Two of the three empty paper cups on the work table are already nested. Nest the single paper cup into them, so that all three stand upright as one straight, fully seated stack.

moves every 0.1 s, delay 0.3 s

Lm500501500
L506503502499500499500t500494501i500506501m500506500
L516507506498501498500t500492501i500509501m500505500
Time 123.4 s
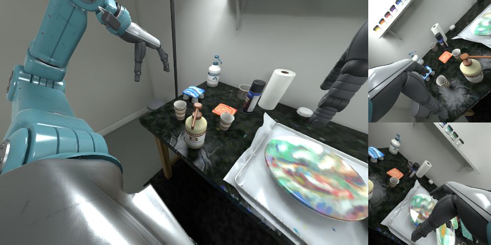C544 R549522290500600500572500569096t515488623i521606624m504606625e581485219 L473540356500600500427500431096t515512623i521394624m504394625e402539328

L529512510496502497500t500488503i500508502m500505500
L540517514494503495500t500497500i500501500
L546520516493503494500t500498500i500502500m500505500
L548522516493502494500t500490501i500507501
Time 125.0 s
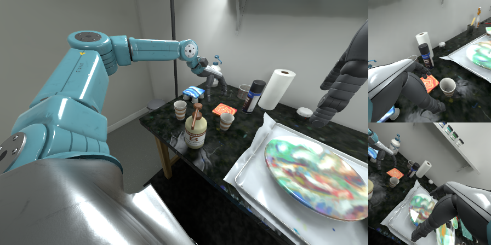C544 R549523290500600500572500569096t515488623i521606624m504606625e581485219 L535573372522591466418498442082t515502624i521405625m504404625e438524346

L507512496
hold
L501501500
hold
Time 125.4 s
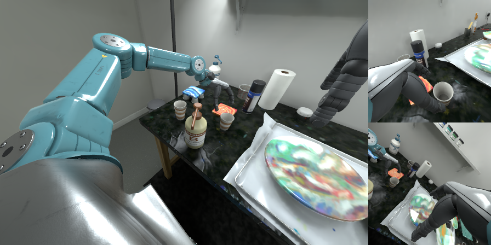C544 R549522290500600500572500569096t515488623i521606624m504606625e581485219 L547585371527587458417500445083t515502624i521405625m504404625e449526348

hold
L501504498
L504511496
L507520492499500500500
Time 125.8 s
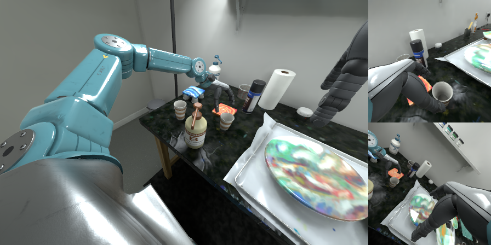C544 R549522290500600500572500569096t515488623i521606624m504606625e581485219 L547586370528587459417500445083t515502624i521405625m504404625e450527348

L509527489
L509526488
L506519491
L503510496
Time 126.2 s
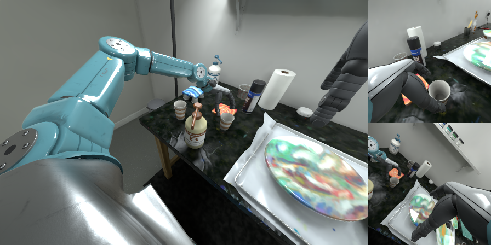C544 R549522290500600500572500569096t515488623i521606624m504606625e581485219 L549590369528587458417500445083t515502624i521405625m504404625e451528349

L501504498
hold
hold
Lt500499500i500502500m500501500
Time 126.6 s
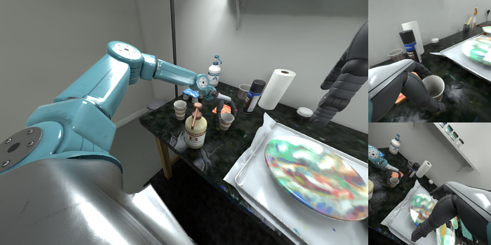C544 R549522290500600500572500569096t515488623i521606624m504606625e581485219 L551599365528586458417500445083t515502624i521405625m504404625e454531349

Lt500493500i500507500m500506500
Lt500488500i500512500m500512500
Lt500488500i500513500m500512500
Lt500488500i500513500m500512500
Lt500495500i500501500m500505500
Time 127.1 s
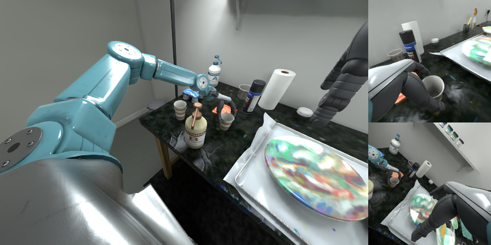C544 R549522290500600500572500569096t515488623i521606624m504606625e581485219 L551599365528586458417500445079t515500624i521408625m504406625e455531349

Lt500501500i500501500m499500500
Lt500496500i500503500m500500499
Lt500495500
Lm500502500
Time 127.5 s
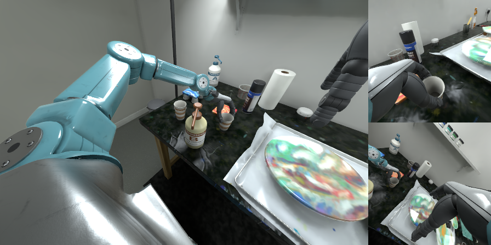C544 R549522290500600500572500569096t515488623i521606624m504606625e581485219 L551599365528586458417500445058t515491624i521418625m504419626e455531349

hold
hold
L499490501
L496479503500499500500
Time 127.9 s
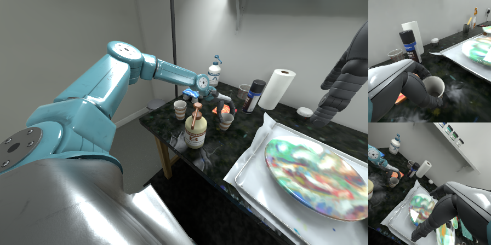C544 R549522290500600500572500569096t515488623i521606624m504606625e581485219 L551599365528586458417500445058t515491624i521418625m504418625e455531349

L489467508500498500500
L480460514500497500500
L472461520500496500500
L466466522500496500500
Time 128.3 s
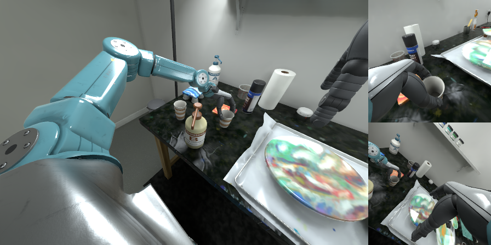C544 R549522290500600500572500569096t515488623i521606624m504606625e581485219 L550593366528586458417500444058t515491624i521418625m504419625e453529349

L461473523500497500500
L457478522500497500500
L454483521500497500500
L451487518500497501500
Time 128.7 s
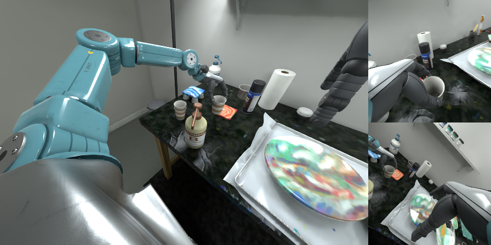C544 R549522290500600500572500569096t515488623i521606624m504606625e581485219 L540578373531586460420500440058t515491624i521418625m504419625e442523347

L449492515500497501500
L449496510500497500500
L452500505500497500500
L457503501500497500500
